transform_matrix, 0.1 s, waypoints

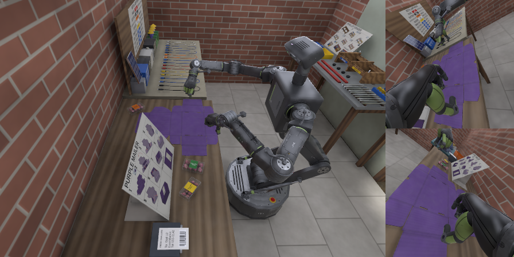R 580 -216 96, 4 18 -98, 19 96 19, 28, tips 16 17 106, 16 77 108, 6 43 75, -9 41 66, -21 39 59. L 444 134 134, 6 -14 -99, -46 87 -15, 29, tips 16 -17 107, 16 -77 107, 6 -44 74, -10 -40 66, -21 -39 60. Base. Camera 561 972 905, 0 -73 -68, -100 -4 4
right matrix: -0.981 0.187 0.042 0.580 0.192 0.965 0.181 -0.216 -0.006 0.185 -0.983 0.096; gripper: 0.028; thumb: 0.016 0.017 0.106; index: 0.016 0.077 0.108; middle: 0.006 0.043 0.075; ring: -0.009 0.041 0.066; little: -0.021 0.039 0.059
left matrix: -0.885 -0.462 0.055 0.444 -0.465 0.874 -0.139 0.134 0.016 -0.148 -0.989 0.134; gripper: 0.029; thumb: 0.016 -0.017 0.107; index: 0.016 -0.077 0.107; middle: 0.006 -0.044 0.074; ring: -0.010 -0.040 0.066; little: -0.021 -0.039 0.060
base: 0.000 0.000 0.000

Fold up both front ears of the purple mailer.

right matrix: -0.981 0.185 0.058 0.551 0.192 0.966 0.174 -0.217 -0.024 0.182 -0.983 0.076; gripper: 0.027; ring: -0.010 0.041 0.066; little: -0.021 0.039 0.060
left matrix: -0.947 -0.319 0.041 0.445 -0.322 0.937 -0.134 0.124 0.004 -0.140 -0.990 0.094; gripper: 0.028; thumb: 0.016 -0.016 0.106; little: -0.021 -0.039 0.059
